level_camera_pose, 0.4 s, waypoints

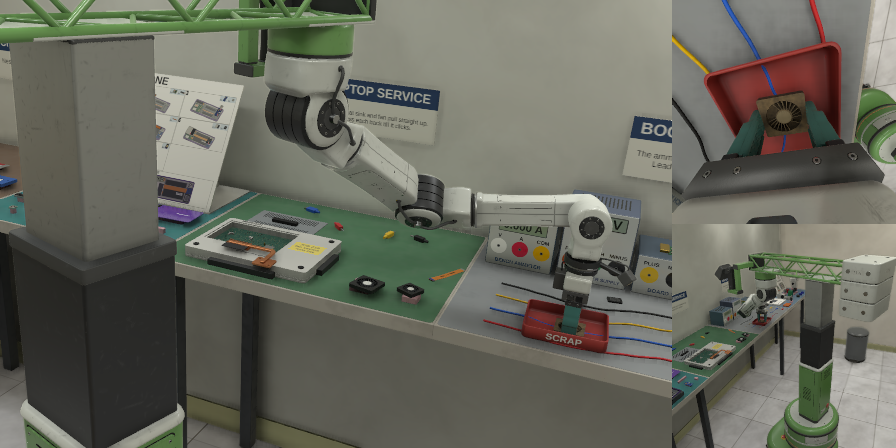R 516 680 1313, 0 100 0, -38 0 -92, 57. Base. Camera 696, 2 35 94, 100 -6 0
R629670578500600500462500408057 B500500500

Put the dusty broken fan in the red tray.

R629670578500600500462500408071
